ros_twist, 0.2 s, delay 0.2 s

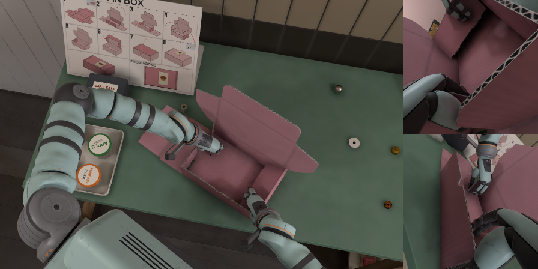R 382 -67 55, 3 3 -100, 64 77 4, 70, tips 12 -2 104, 18 81 105, 3 82 105. L 481 137 15, 22 6 -97, -34 94 -2, 0, tips 15 -35 103, 17 -45 104, 5 -44 103. Base. Camera 69 -109 1347, 30 21 -93, 57 -82 0

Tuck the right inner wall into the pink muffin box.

right_twist: {linear: {x: 0.088, y: -0.006, z: -0.008}, angular: {x: -0.01, y: 0.00, z: -0.04}}
right_gripper: {position: 0.068}
right_thumb: {thumb_x: 0.000, thumb_y: 0.000, thumb_z: 0.000}
right_index: {index_x: 0.000, index_y: 0.000, index_z: 0.000}
right_middle: {middle_x: 0.001, middle_y: -0.007, middle_z: -0.001}
left_twist: {linear: {x: 0.000, y: 0.000, z: 0.000}, angular: {x: 0.00, y: 0.00, z: 0.00}}
left_gripper: {position: 0.000}
left_thumb: {thumb_x: 0.000, thumb_y: 0.000, thumb_z: 0.000}
left_index: {index_x: 0.000, index_y: 0.000, index_z: 0.000}
left_middle: {middle_x: 0.000, middle_y: 0.000, middle_z: 0.000}
cmd_vel: {linear: {x: 0.000, y: 0.000}, angular: {z: 0.00}}
